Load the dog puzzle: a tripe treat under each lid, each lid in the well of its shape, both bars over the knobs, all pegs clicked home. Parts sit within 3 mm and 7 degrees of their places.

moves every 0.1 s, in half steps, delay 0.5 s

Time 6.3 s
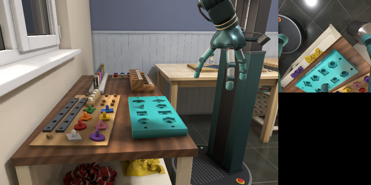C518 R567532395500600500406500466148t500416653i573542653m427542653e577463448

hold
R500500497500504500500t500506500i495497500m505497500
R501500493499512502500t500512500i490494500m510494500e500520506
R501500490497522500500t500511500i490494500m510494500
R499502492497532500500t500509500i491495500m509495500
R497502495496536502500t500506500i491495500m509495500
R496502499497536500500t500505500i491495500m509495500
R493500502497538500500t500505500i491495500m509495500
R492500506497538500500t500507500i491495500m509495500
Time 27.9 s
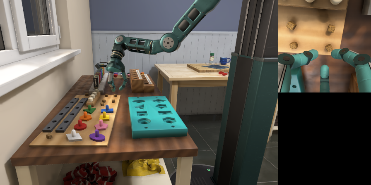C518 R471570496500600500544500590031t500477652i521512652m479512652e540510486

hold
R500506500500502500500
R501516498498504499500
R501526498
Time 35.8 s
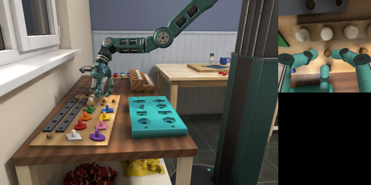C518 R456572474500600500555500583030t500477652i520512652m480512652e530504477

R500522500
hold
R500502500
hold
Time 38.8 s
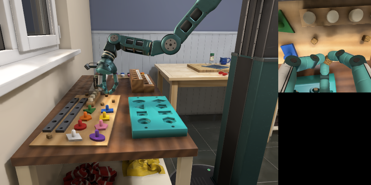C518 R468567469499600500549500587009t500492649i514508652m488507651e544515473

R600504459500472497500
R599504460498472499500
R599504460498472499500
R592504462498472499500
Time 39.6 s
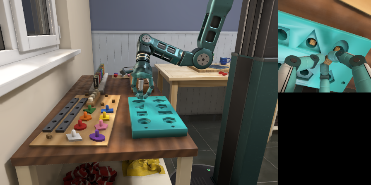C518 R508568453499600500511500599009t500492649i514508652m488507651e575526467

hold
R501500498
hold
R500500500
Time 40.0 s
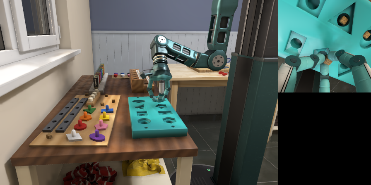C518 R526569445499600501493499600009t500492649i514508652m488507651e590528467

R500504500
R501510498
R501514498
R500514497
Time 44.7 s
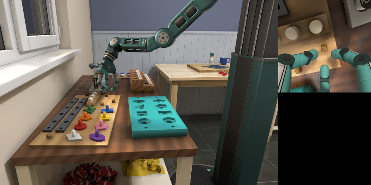C518 R460572497500600500570500571030t500477653i521512652m480512652e534504487

R500520500
hold
hold
hold
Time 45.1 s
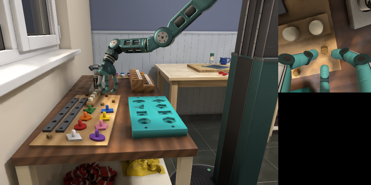C518 R460576497500600500569500573030t500477653i521512652m480512652e532503488

hold
Rt500505500i495497500m505497500
Ri491495500m509495500
Rt500505500i494497500m504498500
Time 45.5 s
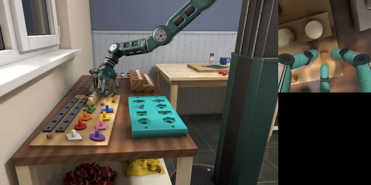C518 R460580497500600500569500573030t500477653i521512652m480512652e531502488

Rt500505500i495497500m505497500
Rt500501499i498499499m501499499
Rt500504498i494497497m506497497
Rt500506496i490494494m509495495
Rt500508496i489494494m509495495
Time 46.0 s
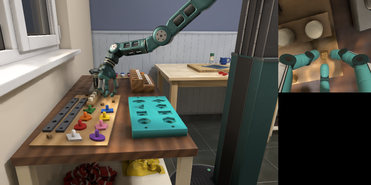C518 R460580497500600500569500573019t500481653i516509653m485509653e531502488

R500496500
R500486500
R505472497m502499499
R516458493
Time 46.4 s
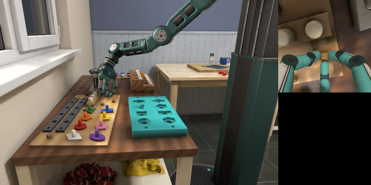C518 R460580497500600500569500573013t500483652i513508652m489506651e531502488

R534458484500496500500
R556468474498492499500
R574482465498488499500
R585492461500488500500
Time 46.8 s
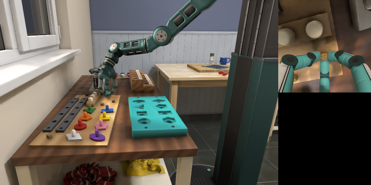C518 R460578497500600500569500573008t500484651i512507651m494503648e533504487

R590498458501488498500
R591500457501486498500
R591500454498486499500
R591500454498488499500
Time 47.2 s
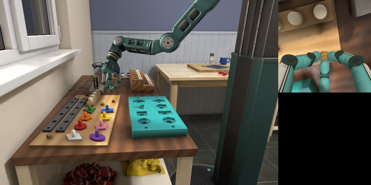C518 R469570493499600500566501575008t500484651i512507651m494503648e545514483

R591500457498488499500
R592500459500488497500i492494495m503498498
R590500458501488498500
R589500457500488500500
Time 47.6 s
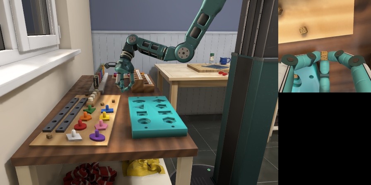C518 R488569484499600501558500581008t500484651i512507651m494503648e563523475

R583500460498488499500
R572500467498490499500i492494496
R552500476500492500500
R531500485i492494496
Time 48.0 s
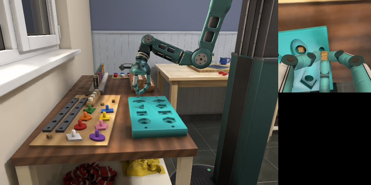C518 R508569474499600500551500586008t500484651i512507651m494503648e581527469

R518500491t500506498i494495497m501499500
R507500498498500499500t500504498i495496497m499499500
Ri495495497m500499500
Rt500505498i495495497
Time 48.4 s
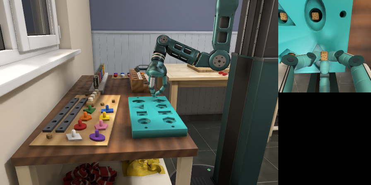C518 R525569466499600500543500590008t500484651i512507651m495503648e596527464

Ri495495497m500499499
R500504500i495495497m501498499
R500508500i495495497m501498499
R500512500i495495497m501498499
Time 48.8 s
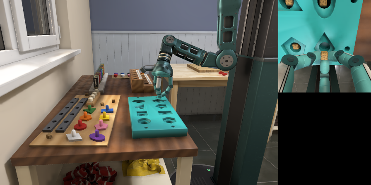C518 R529569465499600500542501591009t500483652i512507652m494503649e598527464

R500514500t500506498i495495497m501498499
R500512500i495494497m501498499
Ri494494497m502498499
Rt500506497i494494496m502498498
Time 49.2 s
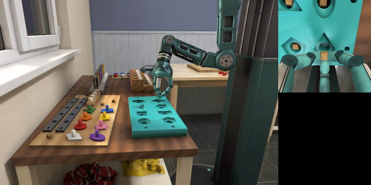C518 R529569465499600500542501591009t500483652i512507652m494503648e598527464

Ri494494496m502498498
Ri494494496m502498499
Rt500503499i497497499m501499500
R500502500t500500501i500500501m500500501
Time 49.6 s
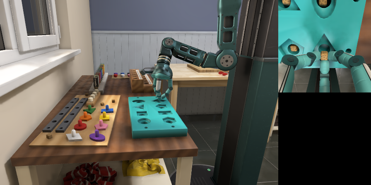C518 R529572465499600500542501591008t500484652i512507652m494503648e599527464

Rt500499500i501500500m499501500
R500502500t500499500i501501500m498501500
R500502500t500498499i502501499m497501500
R500502500t500497499i502501499m497502500
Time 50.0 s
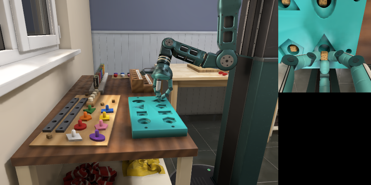C518 R529572465499600500542501591008t500484652i512507652m494503648e599527464

R496498502t500494500i505503500m492505502
R490490502t500496501m490506503
R475486502500496500500m491505503
R455490507501488498500i502501500m494504502
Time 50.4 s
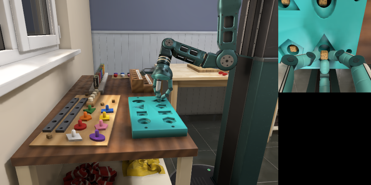C518 R529572465499600500542501591012t500482653i514508653m493504648e599527464

R434494510501480498500
R417496511500470500500m498501501
R403498515500464500500
R395498516500464500500
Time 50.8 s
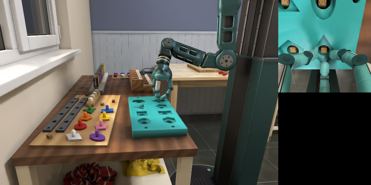C518 R527571465499600500542501591025t500476653i519511652m485509651e596527464

R391498515500466500500
R389498517499466502500
R398500516499464502500
R413502513500464500500
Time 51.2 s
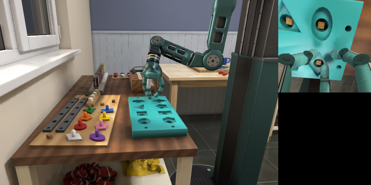C518 R512570467500600500525500597029t500476653i520511652m481511652e576527470

R429502510500470500500
R443504509502480501500
R456508505502490501500
R471512504
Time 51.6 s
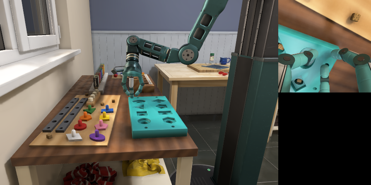C518 R488570471500600500499500600030t500476653i520512652m480511652e549518475

R485512503
R493506502
hold
hold
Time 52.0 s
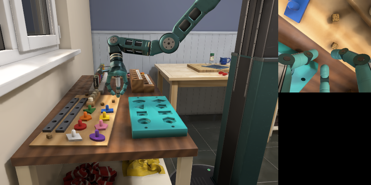C518 R473571473500600500480500598030t500476653i520512652m480511652e533506478

hold
R503508500500502500500
R501516498498504499500
R501524498
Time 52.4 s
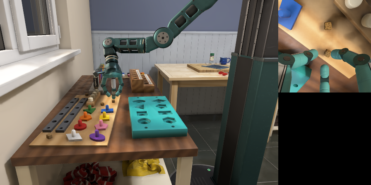C518 R470572474500600500479500598030t500476653i520512652m480511652e530504478

R500528500
R500526500
R500520500
hold
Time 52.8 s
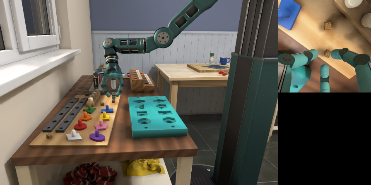C518 R470574474500600500481500598030t500476653i520512652m480511652e530504478

hold
R500500500
hold
hold
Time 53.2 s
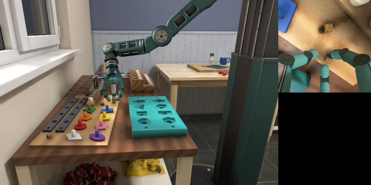C518 R470579474500600500481500598030t500476653i520512652m480511652e528502479

Rt500504499i498499500m502499500
Rt500506499i493496500m504498500
Rt500506500i492495500m504498500
Rt500505500i496498500m504497500
Rt500504500i496498500m504497500
Rt500501499i499499499m501499499
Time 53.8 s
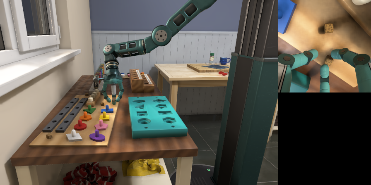C518 R470580474500600500481500598030t500476653i520511652m480511652e528502479

Rt500503498i494497497m505497497
Rt500505497i490494495m509495495
Rt500507497i489494494m511494494
Rt500505498
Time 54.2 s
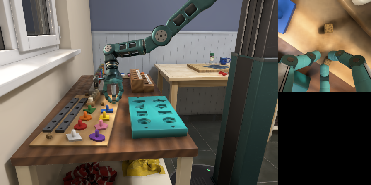C518 R470580474500600500481500598017t500484652i514508653m484509653e528502479

Rt500502499
hold
hold
hold
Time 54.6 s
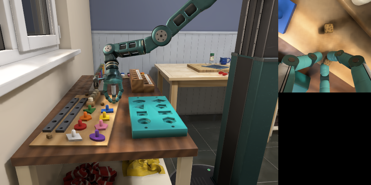C518 R470580474500600500481500598012t500488650i512507652m485508652e528502479

R500498500
R500488500
R501478498
R515464489
R531454476
R553462458500502500500
R570478444500506500500
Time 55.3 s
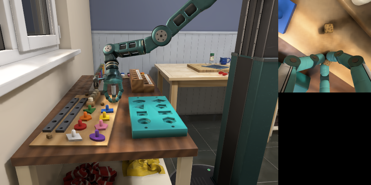C518 R470579474500600500481500598009t500491649i512507651m486508652e529502479

R582492436500506500500
R588498433500504500500
R589500431500504500500
R589498431498504499500
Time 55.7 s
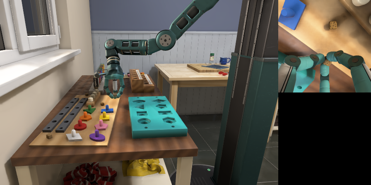C518 R474571470500600500481500598009t500491649i512507651m486508652e538511475

R589498431498504499500
R589500431498504499500
R586500431500504500500
R585500433500504500500
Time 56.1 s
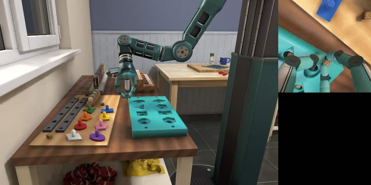C518 R490569458499600500484500599009t500491649i512507651m486508652e553520470

R577500439498504499500
R565500450
R545500465498502499500
R528500479
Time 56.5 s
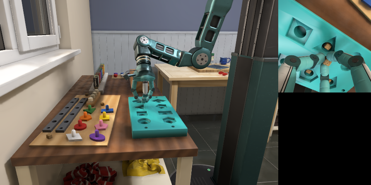C518 R512569441499600500488500599009t500491649i512507651m486508652e576527465

R512500492
hold
hold
R498506499
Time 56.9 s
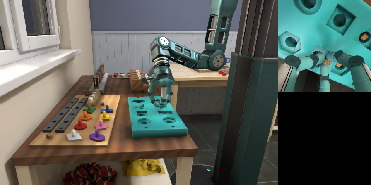C518 R527569429499600500490500600009t500491649i512507651m486508652e587528466

R497510497
R497512497
R498512499
R501508498
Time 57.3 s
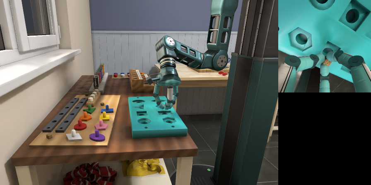C518 R530569427500600500491500600009t500491649i512507651m486508652e588528466

hold
R500500500
hold
hold
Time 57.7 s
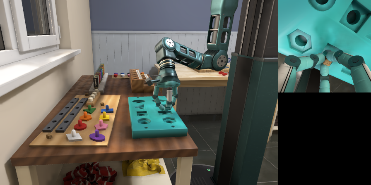C518 R529571427500600500491500600009t500491649i512507651m486508652e588528466

R500502500t500497501i495497497m506497497
Rt500490503i503502500m499500500
R500502500t500487504i508504501m495503501
R500502500t500489503i508505501m494503501
R500502500i507504501
Ri503502500
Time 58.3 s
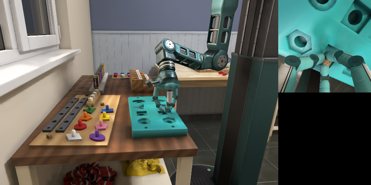C518 R529572427500600500491500600009t500491649i512507651m486508652e588528467

R496496502
R489488507
R472486515500504500500
R455490522502510501500
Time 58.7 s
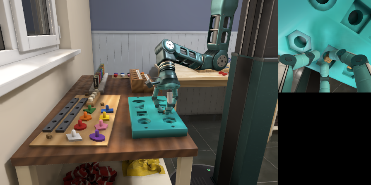C518 R529572427500600500491500600027t500478652i519511652m481511653e588528467

R444492526500520503500
R437494531500528503500
R424496538499532504500
R411496543500534506500
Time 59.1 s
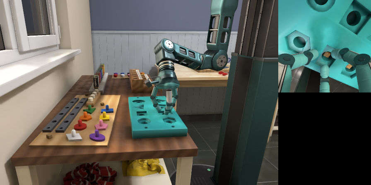C518 R528571427500600500491500600030t500477653i521512652m480512653e588528466

R407496545500532506500
R406494546499532504500
R406494546499532504500
R406494546500532506500
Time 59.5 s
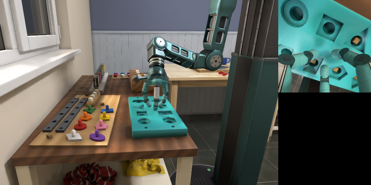C518 R515569434498600500507500600031t500477653i521512652m479512653e579527465

R409496546500532506500
R409496546499530504500
R411496543498530506500
R420496540498532506500
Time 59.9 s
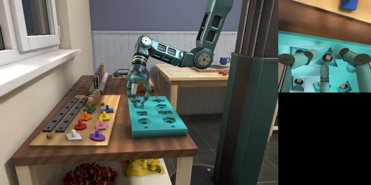C518 R494568444495600500532502595031t500477653i521512652m479512653e565524465

R437498531499530504500
R451502524499526504500
R459510521499516504500
R463516519
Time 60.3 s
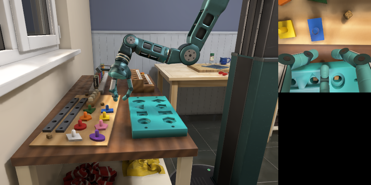C518 R474568454493600501553503585031t500477653i521512652m479512653e552519468

R474518512
R486518507
R496512502
R500504500
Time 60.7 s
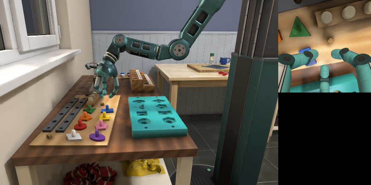C518 R462568460491600501568506573031t500477653i521512652m479512653e545516469

hold
hold
R500506500
R498516499500502500500
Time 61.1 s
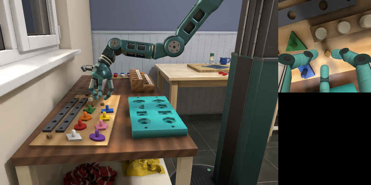C518 R456571463490599501570506571031t500477653i521512652m479512653e540513470

R498524499
R500528500
R502526501
R500520500
